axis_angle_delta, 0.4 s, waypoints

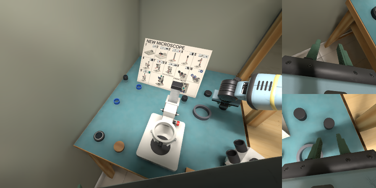R 506 -517 102, 28 -49 -83, -65 -73 21, 40. L 239 244 8, 66 22 -72, 39 -92 8, 46. Base. Head -8 47. Camera 134 -12 648, 68 -10 -73, -15 -99 0

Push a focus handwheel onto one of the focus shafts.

right position: 2.5 -4.0 -4.6; rotation: 0.02 -0.67 -0.75 22.3
left position: 0.0 0.0 0.0
head: -0.1 0.0
